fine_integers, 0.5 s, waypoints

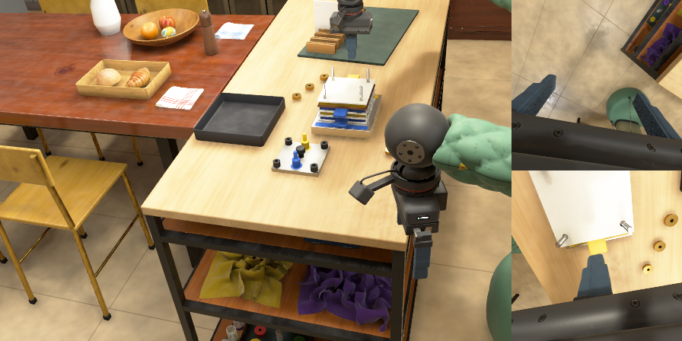R 672 -302 170, 0 0 -100, 94 -33 0, 0. L 692 560 261, 0 0 -100, 0 -100 0, 110. Base. Camera 859 1207 927, 8 -80 -60, -99 0 -13
67170,-30233,17027,-25604,-18200,14,0,69232,55965,26089,31405,12,-20,11000,0,0,0

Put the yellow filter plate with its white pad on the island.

67158,-30253,16995,-25705,-18083,18,5015,69186,55922,26151,31417,14,-16,11000,-17,-2,-3
